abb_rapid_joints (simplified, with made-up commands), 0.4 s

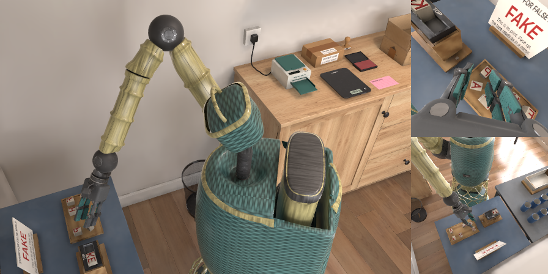R joints 149 10 33 129 42 -3 94, 585 96 71, 24 54 -80, 91 -42 -1, 37. Torso joints 449. Camera 3 883 1324, 14 -71 -69, -98 -19 1
MoveAbsJ [149.4,9.6,33.1,128.5,42.1,-2.8,93.6], v10, fine, tool0;
g_MoveTo 37.1;
Set_torso [448.8];

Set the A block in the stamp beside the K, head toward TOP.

MoveAbsJ [146.6,10.6,34.0,128.7,41.5,-0.1,92.6], v50, fine, tool0;
